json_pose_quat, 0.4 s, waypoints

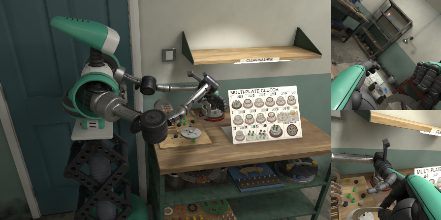R 512 -78 277, -22 41 -89, 64 74 18, 0, tips 15 40 124, 17 52 126, 7 45 63, -10 43 56, -22 42 51. L 569 -55 240, -60 -80 -7, -80 60 0, 96, tips 15 33 110, 21 -126 111, 4 -127 111, -12 -127 108, -30 -123 86. Base. Camera 143 -1204 801, 15 88 -44, 99 -17 0
{"right": {"position": [0.512, -0.078, 0.277], "rotation": [0.178, -0.321, -0.916, -0.160], "gripper": 0.000, "thumb": [0.015, 0.040, 0.124], "index": [0.017, 0.052, 0.126], "middle": [0.007, 0.045, 0.063], "ring": [-0.010, 0.043, 0.056], "little": [-0.022, 0.042, 0.051]}, "left": {"position": [0.569, -0.055, 0.240], "rotation": [0.610, 0.328, -0.655, 0.302], "gripper": 0.096, "thumb": [0.015, 0.033, 0.110], "index": [0.021, -0.126, 0.111], "middle": [0.004, -0.127, 0.111], "ring": [-0.012, -0.127, 0.108], "little": [-0.030, -0.123, 0.086]}, "base": [0.000, 0.000, 0.000]}

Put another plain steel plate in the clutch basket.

{"right": {"position": [0.552, -0.084, 0.288], "rotation": [0.167, -0.351, -0.906, -0.167], "thumb": [0.017, 0.052, 0.120], "index": [0.018, 0.040, 0.122], "middle": [0.007, 0.044, 0.063], "little": [-0.021, 0.042, 0.050]}, "left": {"position": [0.569, -0.055, 0.241], "thumb": [0.015, 0.034, 0.109], "little": [-0.029, -0.123, 0.086]}}
